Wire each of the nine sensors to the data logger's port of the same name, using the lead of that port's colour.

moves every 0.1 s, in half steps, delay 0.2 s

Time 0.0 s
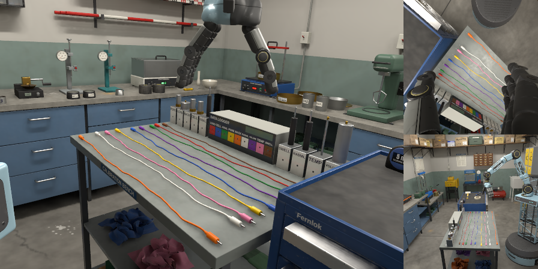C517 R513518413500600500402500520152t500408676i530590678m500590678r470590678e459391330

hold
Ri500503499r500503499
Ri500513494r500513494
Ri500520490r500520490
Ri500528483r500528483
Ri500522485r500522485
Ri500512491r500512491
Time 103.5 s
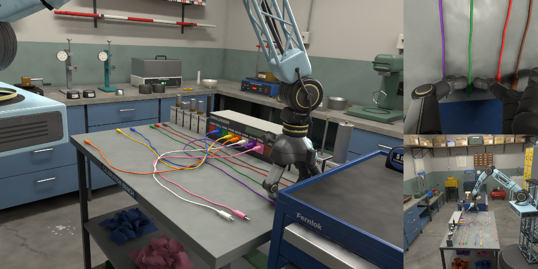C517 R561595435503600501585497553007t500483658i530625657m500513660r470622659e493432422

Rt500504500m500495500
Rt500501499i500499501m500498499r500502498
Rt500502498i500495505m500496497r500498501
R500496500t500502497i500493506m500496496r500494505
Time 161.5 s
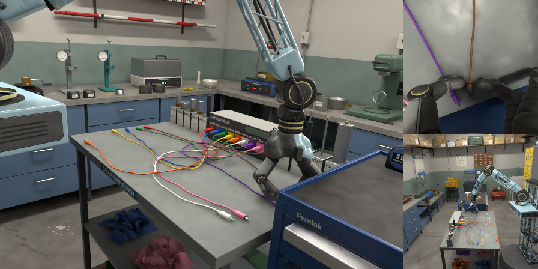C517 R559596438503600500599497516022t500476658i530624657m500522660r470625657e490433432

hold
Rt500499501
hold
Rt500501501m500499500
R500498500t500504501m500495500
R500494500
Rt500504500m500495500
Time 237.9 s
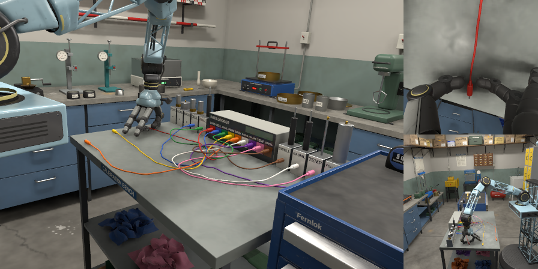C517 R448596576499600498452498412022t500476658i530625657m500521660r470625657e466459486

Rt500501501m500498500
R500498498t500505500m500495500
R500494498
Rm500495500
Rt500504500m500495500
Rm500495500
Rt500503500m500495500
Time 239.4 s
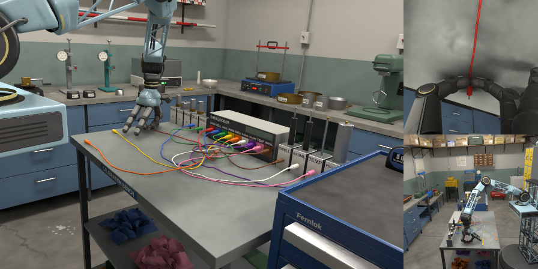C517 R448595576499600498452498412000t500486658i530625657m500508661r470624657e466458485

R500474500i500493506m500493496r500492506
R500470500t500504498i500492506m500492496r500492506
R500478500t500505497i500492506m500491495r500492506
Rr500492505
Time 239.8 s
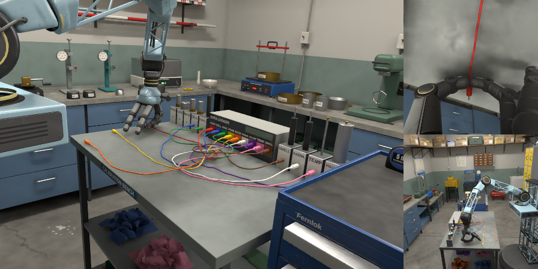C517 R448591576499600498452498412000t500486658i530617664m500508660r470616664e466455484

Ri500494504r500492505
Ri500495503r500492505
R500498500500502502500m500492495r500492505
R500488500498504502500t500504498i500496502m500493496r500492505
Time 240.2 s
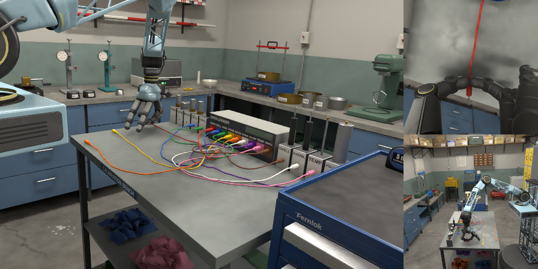C517 R448589576499600498452498412000t500486658i530609670m500508660r470607670e466455484

R502478500496510502500i500496502r500494503
R502466502494520503500t500503498i500496502m500494497r500497501
R504460502494530503500i500497501r500500499
R506462503494542503500
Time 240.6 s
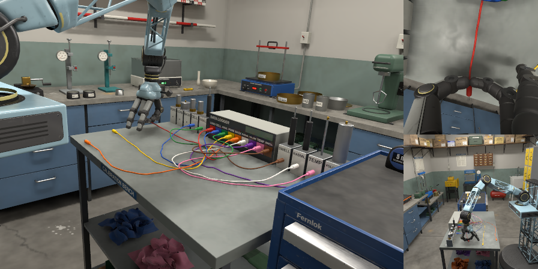C517 R448586576497600496447495415000t500486658i530603673m500508660r470598675e466454483

R508470503494552503500m500495497r500503499
R508482503496558500500r500503499
R508490503498560500500i500502499r500503499
R508494501498562500500r500502498
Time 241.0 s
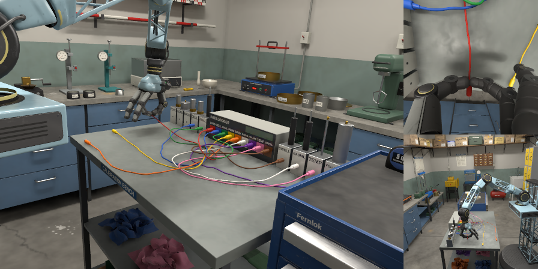C517 R450579577494600494423491437000t500486658i530601673m500507661r470600674e464450483

R510496503498562500500i500503499r500502498
R510500503498560500500i500502499r500502499
R508500503498560500500r500502499
R508500503498562500500
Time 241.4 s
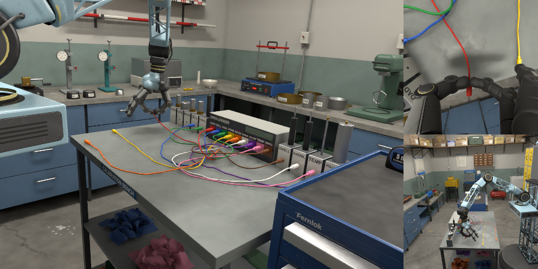C517 R451578578491600496403491477000t500486658i530603672m500508661r470602672e461447483

R510500503498562500500
R510504503498562500500
R510508503500562500500i500501499r500501500
R510514503500560500500
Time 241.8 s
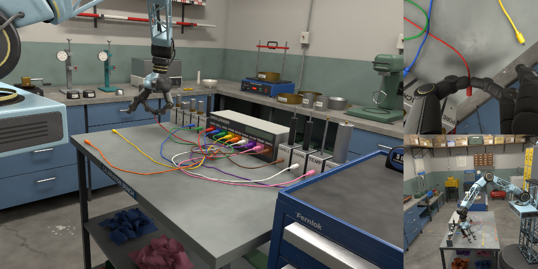C517 R453578578490599499403490523000t500486658i530604672m500508661r470604672e458445483

R511516505498556500500
R519522510498548502500
R526526517498536504500
R531528522498522504500
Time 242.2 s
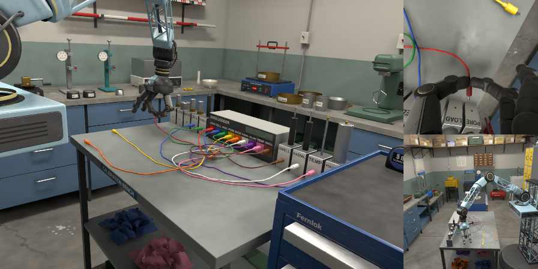C517 R456582580489599502422490561000t500486658i530604671m500508661r470605671e455445485

R533526526498510504500
R527520521498502504500
R518512514
R509504505
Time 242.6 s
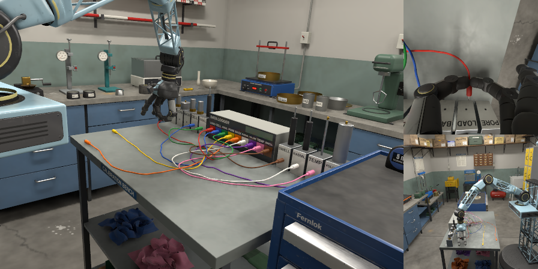C517 R462587584487599502432489572000t500486658i530605671m500508661r470605671e458454489

R502500502
hold
hold
R509498507
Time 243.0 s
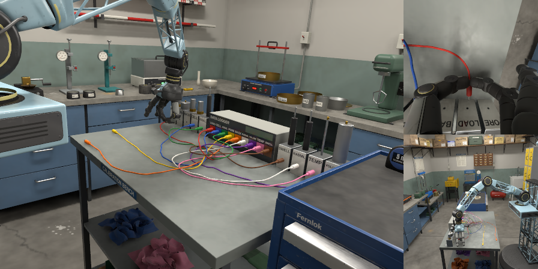C517 R464588585486599502431488572000t500486658i530605671m500508661r470605671e459455489

R518496512
R522496515
R520496514
R514500512
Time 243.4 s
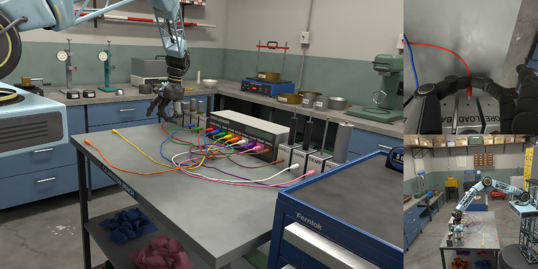C517 R467588587486599502431488572000t500486658i530605671m500508661r470605671e460457490

R509506509
R505510507
R505508507
R505504505
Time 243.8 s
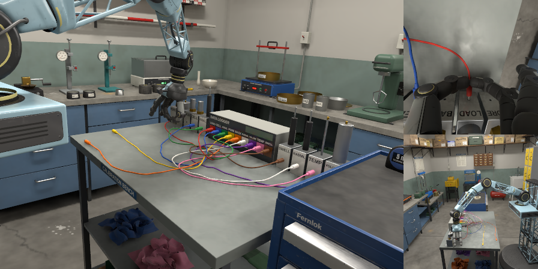C517 R469589590486599502431488572000t500486658i530605671m500508661r470605671e460460491

R504502503502500500500
R502496504509500491500
R501494506516498482500
R499490506521496477500
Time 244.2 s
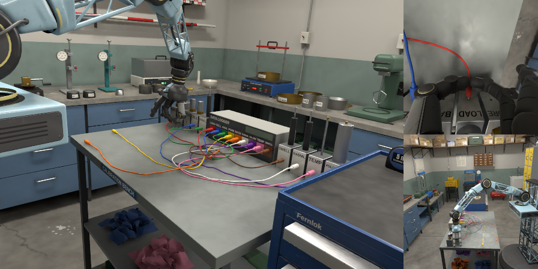C517 R470590591488599505431488571000t500486658i530605671m500507661r470605672e460460491

R501492506521496477500
R502494502
hold
hold
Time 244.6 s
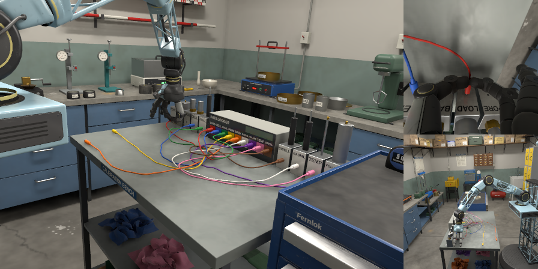C517 R470588592501599517428489569000t500485659i530605671m500507660r470605672e454450489

hold
hold
hold
R504498503
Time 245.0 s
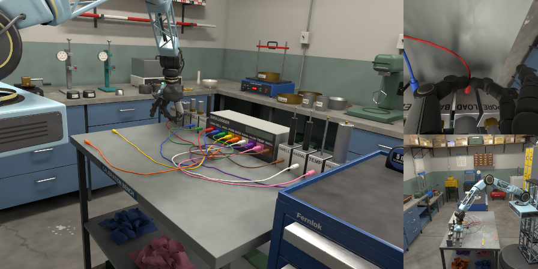C517 R470588592501599517428489569000t500485659i530605671m500507660r470605672e454450489

R507498507t500506497i500499501m500493497r500499500
R511498509502500500500t500506496i500495503m500492496r500497502
R513498510i500493504r500495503
R516496512t500507496i500493504r500494503
R514498512i500495502r500496502
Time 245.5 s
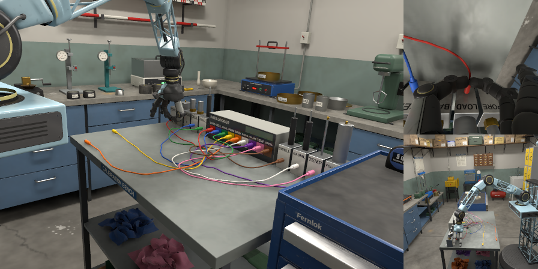C517 R470588593501598518428489569000t500485659i530602673m500507660r470603672e454451490

hold
R514496512i500498501r500497501
hold
hold
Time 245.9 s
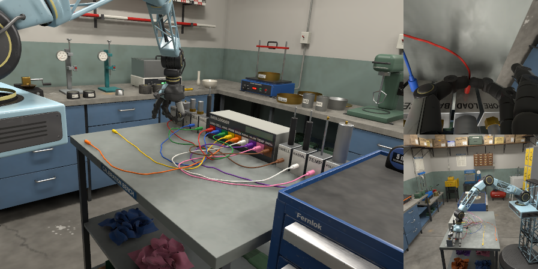C517 R471588593501599517428489569000t500485659i530596676m500507660r470596676e454451490

R511496509t500505496i500502499m500494496r500502499
R507496505t500500497i500513493m500502498r500514493
R498496498t500493500i500520488m500511500r500521488
R491494493t500491500i500521487m500515500r500517490
R484494488t500491501i500517488r500514489
R482496484t500495500i500511491r500510492
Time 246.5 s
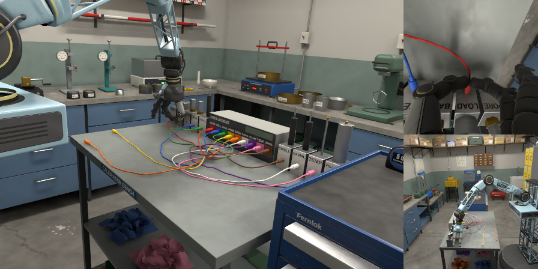C517 R471588593502598518428489569007t500482658i530610668m500512659r470611668e454449489

R484492488t500498499r500505496
R487484490t500500499r500508493
R484476488498498500500i500504496r500504496
R478470483498494500500
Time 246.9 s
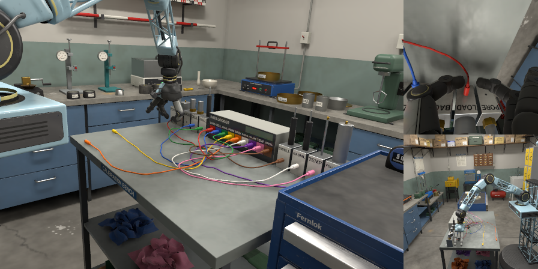C517 R467586590502598518428489569023t500476658i530621660m500522660r470622660e452446488

R469468476498482500500
R460470469496470500500
R449480464494458501500
R439490459494448501500
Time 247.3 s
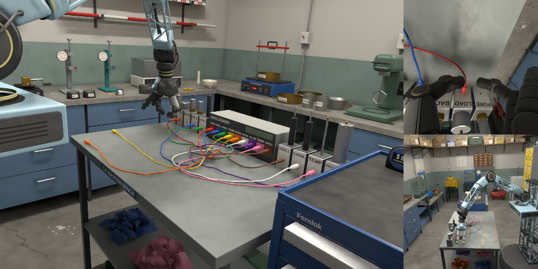C517 R462580586500599517422490562023t500476658i530621660m500522660r470625657e451439484

R434494456494440501500
R434494456492438499500
R432494456492438499500
R432496456492438499500
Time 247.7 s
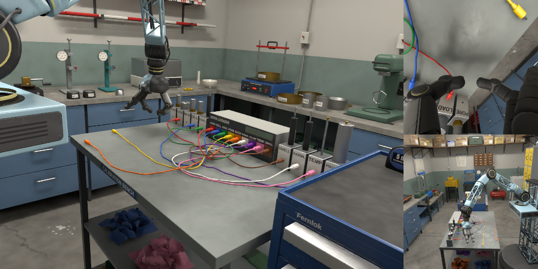C517 R449578577495599512404492528023t500476658i530621660m500522660r470625657e453435479

R434496454494438497500
R432494456494438497500
R432494456494438497500
R434494456496440497500
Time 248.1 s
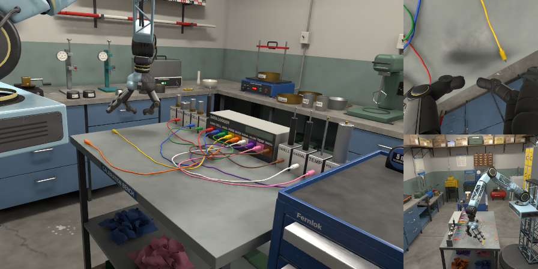C517 R435577567494600505402495483023t500476658i530621660m500522660r470625657e453432477

R441496459495444495500
R445496464497452494500
R461498475498466496500
R476498483498478500500
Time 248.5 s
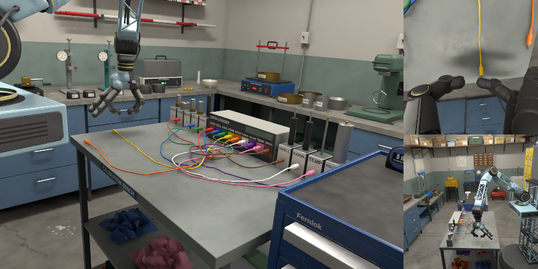C517 R421576558497600500418497443023t500476658i530621660m500522660r470625657e450429477

R489498491498488500500
hold
hold
hold
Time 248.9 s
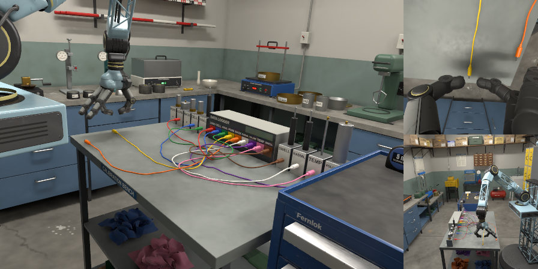C517 R417576555499600498427498431023t500476658i530621660m500522660r470625657e449429477

R502510500500502500500
R502522498500504500500
R502542496500506502500
R503558496500508502500
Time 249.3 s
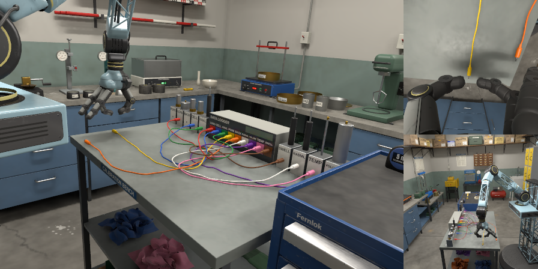C517 R417577555499600498427498432023t500476658i530621660m500522660r470625657e449430478

R505566495500508500500
R503562496500506500500
R502548496
R502536498
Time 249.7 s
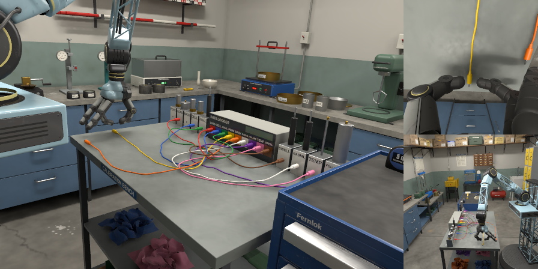C517 R417589555498600498423497436023t500476658i530621660m500522660r470625657e449437483

R500522500
R500512500
hold
hold
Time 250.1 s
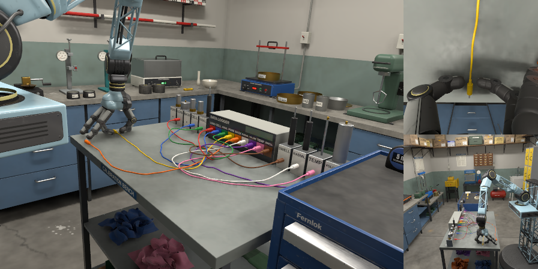C517 R418596554498600498422497437022t500476657i530621660m500522660r470625657e449440485

R500498498500502500500t500502501i500503497m500497501
R500494498t500504501m500496500
R500494500m500495500
R500496500t500504500m500495500
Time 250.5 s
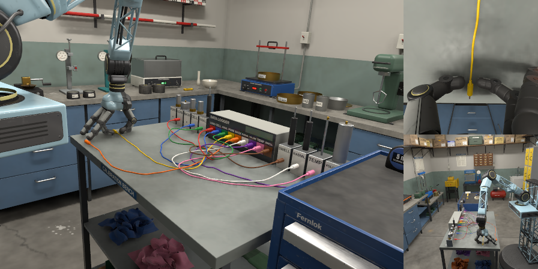C517 R418596554498600498422497437021t500477657i530621660m500521660r470625657e449439485

Rt500504500m500495500
Rm500495500
Rt500504500m500495500
Rt500504500m500495500
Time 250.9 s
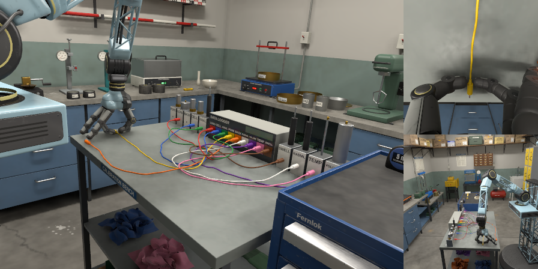C517 R418595554498600498422497438010t500482658i530620661m500515660r470625657e449439485

Rt500504500m500495500
Rt500504500m500495500
Rt500504500
R500498500t500500499m500498499r500500501
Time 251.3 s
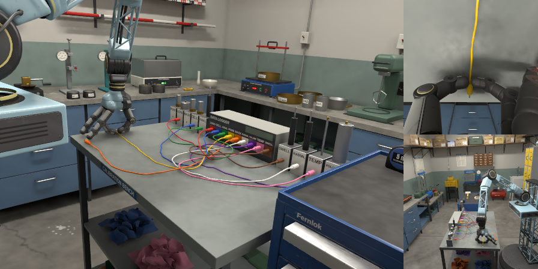C517 R418595554498600498422497438001t500486658i530620661m500509660r470625657e449439485

R500492500t500502498i500502498m500496497r500496503
R500484500i500499501m500495496r500493506
R500474500t500504498i500497502m500494497r500493506
R500470500t500504498i500496503m500493497r500496503
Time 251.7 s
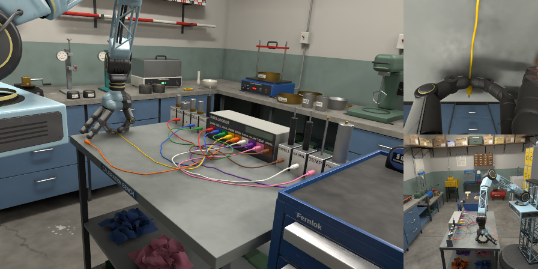C517 R418594554498600498422497438000t500486658i530620661m500509660r470622659e449438484

R500480500i500495504m500493496r500497502
R500492500t500505497i500492506m500492495r500497502
Ri500492506r500498501
Ri500495504r500499500
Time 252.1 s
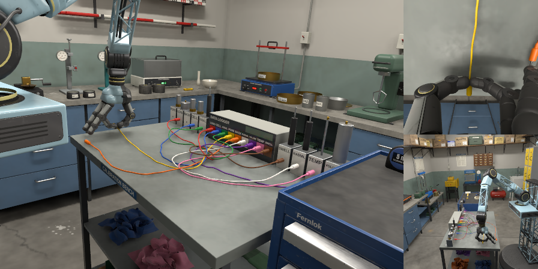C517 R418589554498600498422497437000t500487658i530615665m500508660r470611668e449436482

hold
R502494500t500504498i500499501m500493496r500503498
R502482502498504502500
R507470509497514504500m500494497
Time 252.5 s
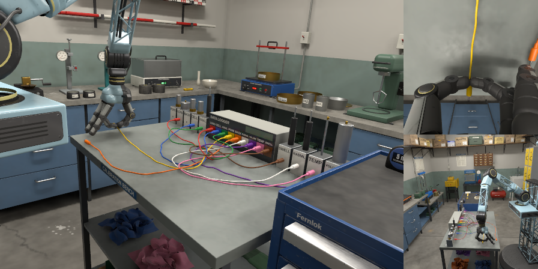C517 R418589554498600498422497437000t500487658i530608671m500508660r470603673e449435482

R514460518495524505500t500503499i500501499r500505497
R524460529495536505500i500502499m500495497r500505496
R533466540497548504500r500506496
R542478549496558502500i500500499
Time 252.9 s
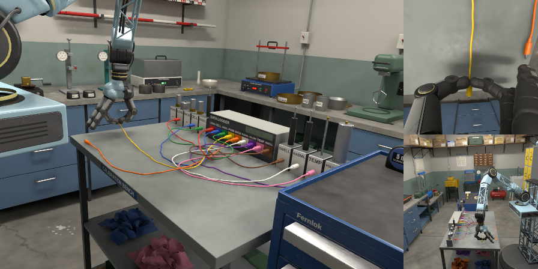C517 R420583557495600496415493448000t500487658i530608670m500508660r470606672e451434480

R545488553498562500500i500501499r500506496
R545496555498564500500i500500499
R545498555498564500500i500497502r500503498
R547500555498564500500t500502499i500496502
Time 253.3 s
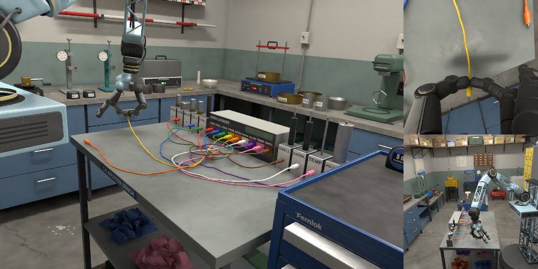C517 R428579567491600497401491488000t500487658i530609669m500508660r470611669e451436482

R547502555500566500500i500496502r500501499
R545508553500564500500r500501499
R545514555500564500500
R547522553500558502500
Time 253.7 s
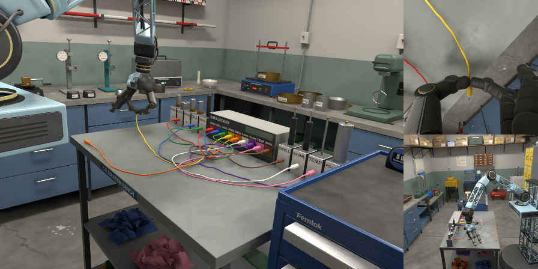C517 R438579579490599500407490536000t500487658i530605671m500508660r470612668e449442487

R546528551498546502500
R548530547498532504500
R545530541498518504500
R538526530500508504500
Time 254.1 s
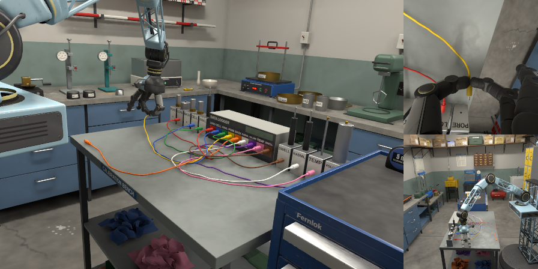C517 R448583590488599502427490568000t500487658i530604671m500508660r470609669e449452493

R526518519500502504500
R513508510
R506502503
hold
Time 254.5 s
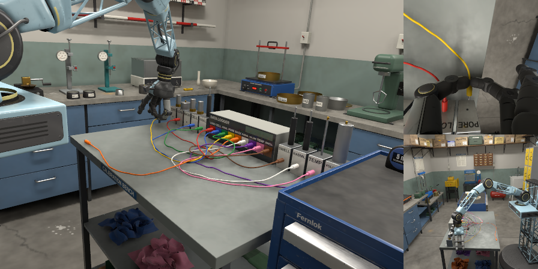C517 R455588596485599502432488572000t500487658i530604671m500508660r470609669e453461496

R500500500
hold
R504498503
R513496508
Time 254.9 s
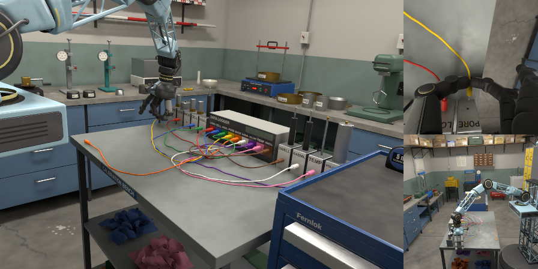C517 R455589596485599502432488572000t500487658i530604671m500508660r470609669e453461496

R520494514
R522494515
R518498514
R511506511
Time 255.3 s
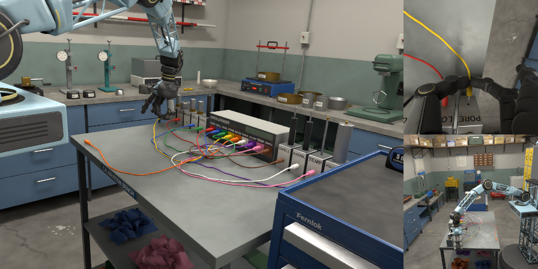C517 R459588599485599502432488572000t500487658i530604671m500508660r470609669e453464496

R507508507
R505508505
R505504505
R505504505
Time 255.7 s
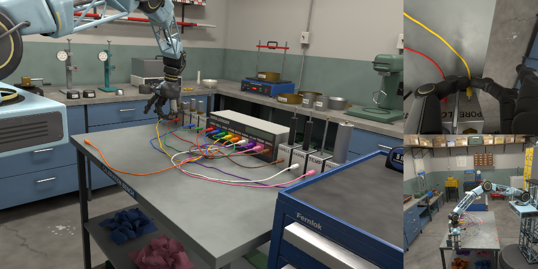C517 R460589600485599502432488572000t500487658i530604671m500508660r470609669e454467498

R504500503505498493500
R502496504512498484500
R499492506519496477500
R497490508521494475500
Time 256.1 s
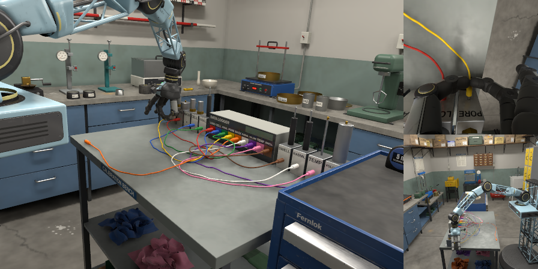C517 R461589601490599506431489571000t500487658i530604671m500508660r470609669e452464497

R498492504518496482500
R500494502509498491500
hold
hold
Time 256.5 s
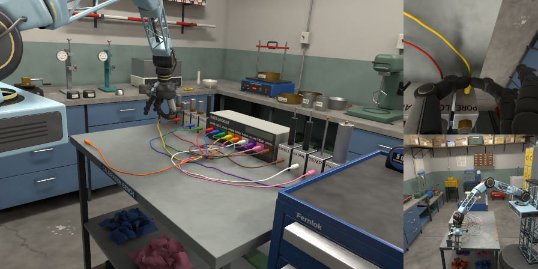C517 R461588602502598517428490568000t500485659i530604671m500508660r470609669e447455496

hold
R504498503t500505497i500501500
R507498505t500506496i500497502m500493496r500502498
R509498507i500494503m500492496r500501499
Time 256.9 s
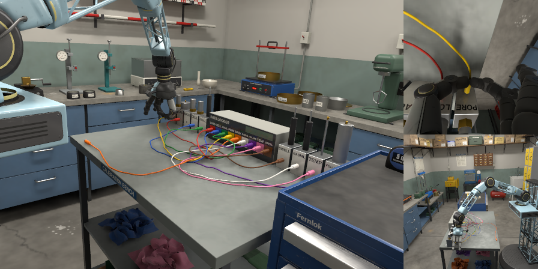C517 R461588603502598517427490568000t500485659i530605671m500508660r470609669e447455496

R511496509i500494503r500501500
R513496510i500494503r500502499
R513496510
R511496511t500507496i500496502r500499500
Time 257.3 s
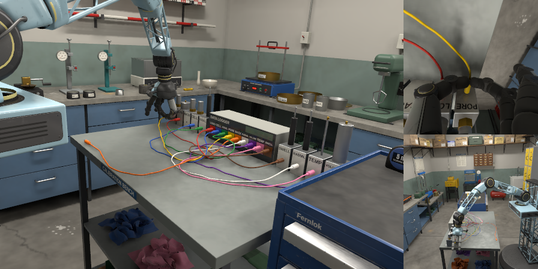C517 R462588604502599517428490568000t500485659i530599674m500508660r470608670e447456496

R514496512
hold
R514496512r500495503
Ri500499500r500493504
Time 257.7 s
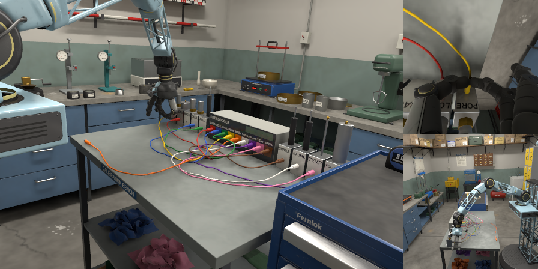C517 R462588604502599517428490568000t500485659i530596676m500508660r470607671e447457497

hold
Rr500497501
R511496509t500503497i500508496m500497498r500505497
R507496505t500496498i500517491m500507499r500515490
